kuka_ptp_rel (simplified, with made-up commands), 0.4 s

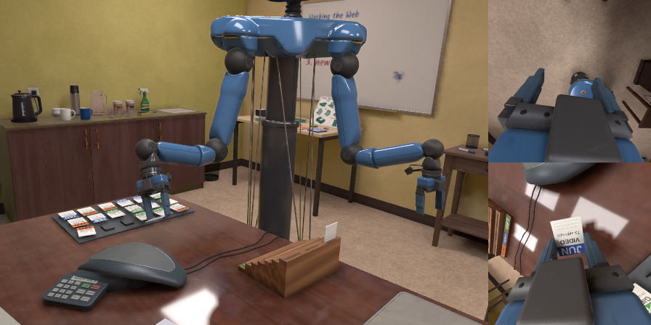R joints 49 13 92 30 -94 -26, 469 -492 101, 48 22 -85, -22 -91 -36, 53. L joints 42 6 104 0 -104 -20, 384 489 88, 8 7 -99, 38 -93 -4, 94. Torso joints 678. Base. Camera 1681 -334 598, -96 9 -25, 9 100 3

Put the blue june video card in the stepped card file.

R: PTP_REL {A1 -8.97, A2 -4.28, A3 4.04, A4 11.72, A5 5.86, A6 32.90}
R: GRIP(48.4)
